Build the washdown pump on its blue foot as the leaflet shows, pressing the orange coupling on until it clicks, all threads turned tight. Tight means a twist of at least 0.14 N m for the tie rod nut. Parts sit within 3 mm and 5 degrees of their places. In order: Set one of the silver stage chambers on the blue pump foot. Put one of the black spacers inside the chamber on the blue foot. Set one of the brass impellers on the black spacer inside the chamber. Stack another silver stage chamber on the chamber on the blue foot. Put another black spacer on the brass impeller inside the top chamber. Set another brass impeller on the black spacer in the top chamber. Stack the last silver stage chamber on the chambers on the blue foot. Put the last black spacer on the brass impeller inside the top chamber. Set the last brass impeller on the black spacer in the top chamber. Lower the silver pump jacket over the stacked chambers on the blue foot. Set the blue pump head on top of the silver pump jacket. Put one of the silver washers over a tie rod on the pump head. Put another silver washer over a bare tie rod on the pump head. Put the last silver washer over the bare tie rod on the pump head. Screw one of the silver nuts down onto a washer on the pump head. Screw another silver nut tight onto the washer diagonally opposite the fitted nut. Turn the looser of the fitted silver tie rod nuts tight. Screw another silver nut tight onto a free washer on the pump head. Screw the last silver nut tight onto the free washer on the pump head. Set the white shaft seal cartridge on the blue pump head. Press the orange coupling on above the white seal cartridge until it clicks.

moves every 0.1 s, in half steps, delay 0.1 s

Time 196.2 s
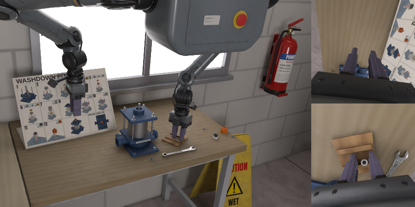C525 R549695571500600500583500444028e595568590 L440648530500600500453500588028e402538481

R499500502500500500483
hold
hold
hold
hold
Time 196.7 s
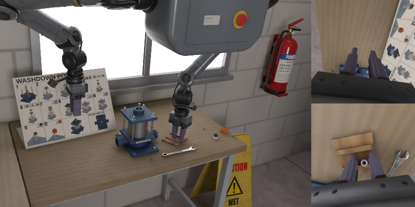C525 R549695572500600500583500444022e595568590 L440648530500600500453500588028e402538481

hold
hold
hold
R500486500
R499474497
R490476488
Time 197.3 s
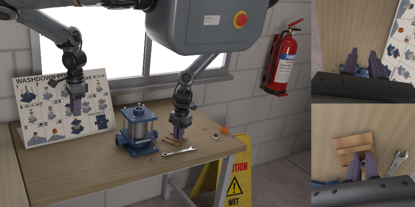C525 R549693571500600500583501444014e596566591 L440648530500600500453500588028e402538481

R478486470
R465494454e469510495
R463500451
R466504457 L500500500
R475510466
